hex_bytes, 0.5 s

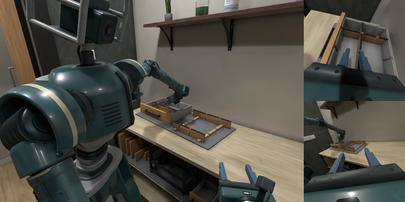R 222 363 400, 21 -1 98, 98 0 -21, 60. L 97 464 1239, -51 61 61, 76 0 65, 28. Base. Camera 1411, -2 34 94, 100 5 0

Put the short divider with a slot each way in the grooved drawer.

8008008008008008007364A35B4392800800800BDC800800800
